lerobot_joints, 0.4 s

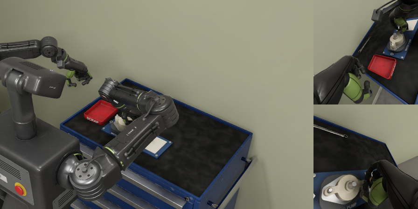R joints 107 13 -108 96 74 -94 121, 509 -48 1021, 0 -1 -100, 77 -63 0, 1, tips 18 35 106, 21 58 106, 6 43 71, -10 40 63, -21 39 57. L joints 115 62 -103 108 95 -59 15, 494 228 1103, -1 -1 -100, -84 54 0, 11, tips 18 -29 106, 18 -65 108, 7 -44 74, -10 -40 66, -21 -39 59. Torso joints 444. Base. Camera -595 -804 2111, 69 41 -59, 55 -84 6
{"right_j1.pos": 107.3, "right_j2.pos": 12.6, "right_j3.pos": -108.2, "right_j4.pos": 96.1, "right_j5.pos": 73.5, "right_j6.pos": -93.5, "right_j7.pos": 121.3, "right_grip.pos": 1, "right_thumb_x.pos": 18.0, "right_thumb_y.pos": 34.7, "right_thumb_z.pos": 105.5, "right_index_x.pos": 20.6, "right_index_y.pos": 58.4, "right_index_z.pos": 106.5, "right_middle_x.pos": 6.4, "right_middle_y.pos": 43.3, "right_middle_z.pos": 71.2, "right_ring_x.pos": -9.5, "right_ring_y.pos": 40.0, "right_ring_z.pos": 63.1, "right_little_x.pos": -20.9, "right_little_y.pos": 39.0, "right_little_z.pos": 57.3, "left_j1.pos": 115.0, "left_j2.pos": 61.7, "left_j3.pos": -103.1, "left_j4.pos": 107.9, "left_j5.pos": 95.1, "left_j6.pos": -59.1, "left_j7.pos": 15.3, "left_grip.pos": 11, "left_thumb_x.pos": 17.6, "left_thumb_y.pos": -28.7, "left_thumb_z.pos": 106.1, "left_index_x.pos": 17.6, "left_index_y.pos": -65.4, "left_index_z.pos": 107.7, "left_middle_x.pos": 6.6, "left_middle_y.pos": -43.8, "left_middle_z.pos": 74.4, "left_ring_x.pos": -9.7, "left_ring_y.pos": -40.0, "left_ring_z.pos": 65.9, "left_little_x.pos": -21.2, "left_little_y.pos": -38.8, "left_little_z.pos": 59.3, "t1.pos": 444.2, "forward.pos": 0.0, "left.pos": 0.0, "turn_left.pos": 0.0}

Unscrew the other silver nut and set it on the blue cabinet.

{"right_j1.pos": 105.6, "right_j2.pos": 29.7, "right_j3.pos": -106.4, "right_j4.pos": 106.8, "right_j5.pos": 65.4, "right_j6.pos": -63.0, "right_j7.pos": 72.1, "right_grip.pos": 0, "right_thumb_x.pos": 19.8, "right_thumb_y.pos": 47.7, "right_thumb_z.pos": 99.0, "right_index_x.pos": 20.9, "right_index_y.pos": 47.0, "right_index_z.pos": 100.9, "right_middle_x.pos": 6.4, "right_middle_y.pos": 43.4, "right_middle_z.pos": 66.5, "right_ring_x.pos": -9.5, "right_ring_y.pos": 40.1, "right_ring_z.pos": 58.4, "right_little_x.pos": -20.5, "right_little_y.pos": 39.1, "right_little_z.pos": 53.7, "left_j1.pos": 114.8, "left_j2.pos": 61.7, "left_j3.pos": -103.1, "left_j4.pos": 107.5, "left_j5.pos": 95.2, "left_j6.pos": -59.0, "left_j7.pos": 14.9, "left_grip.pos": 11, "left_thumb_x.pos": 17.3, "left_thumb_y.pos": -28.8, "left_thumb_z.pos": 106.1, "left_index_x.pos": 17.7, "left_index_y.pos": -65.4, "left_index_z.pos": 107.7, "left_middle_x.pos": 6.6, "left_middle_y.pos": -43.8, "left_middle_z.pos": 74.6, "left_ring_x.pos": -9.8, "left_ring_y.pos": -40.6, "left_ring_z.pos": 65.4, "left_little_x.pos": -20.9, "left_little_y.pos": -38.9, "left_little_z.pos": 58.9, "t1.pos": 444.2, "forward.pos": 0.0, "left.pos": -0.1, "turn_left.pos": 0.0}
